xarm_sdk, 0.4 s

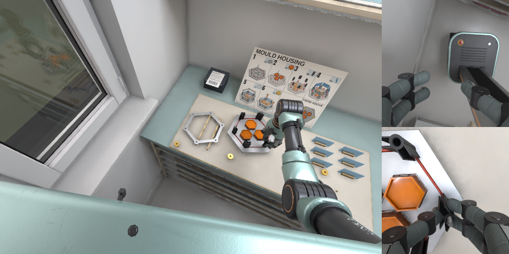R 538 -282 78, -4 -4 -100, -78 -63 6, 2, tips 0 -9 146, 12 10 147, -12 10 147. L 132 240 106, 0 0 -100, 0 -100 0, 38, tips 0 28 146, 12 -27 147, -12 -27 147. Base. Camera 119 10 826, 51 8 -86, 15 -99 0
right.set_servo_cartesian([538.4, -281.5, 78.1, 176.7, -0.5, -51.1])
right.set_gripper_position(12)
right.move_thumb(0.0, -9.2, 145.7)
right.move_index(11.5, 9.7, 147.0)
right.move_middle(-11.5, 9.7, 146.8)
left.set_servo_cartesian([131.5, 240.4, 106.5, -179.9, 0.1, 0.0])
left.set_gripper_position(258)
left.move_thumb(0.0, 28.5, 145.7)
left.move_index(11.5, -27.0, 146.6)
left.move_middle(-11.5, -27.0, 146.6)
base.move(0.0, 0.0, 0.0)

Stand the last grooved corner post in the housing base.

right.set_servo_cartesian([538.8, -282.1, 68.8, 176.7, -0.5, -51.1])
right.set_gripper_position(0)
right.move_thumb(0.0, 5.1, 139.1)
right.move_index(11.5, -2.5, 141.8)
right.move_middle(-11.5, -1.7, 141.8)
left.set_servo_cartesian([131.6, 240.5, 106.5, -179.9, 0.1, 0.0])
left.move_thumb(0.0, 28.2, 145.6)
left.move_index(11.5, -26.8, 147.0)
left.move_middle(-11.5, -26.8, 147.0)
base.move(-0.1, 0.1, 0.0)
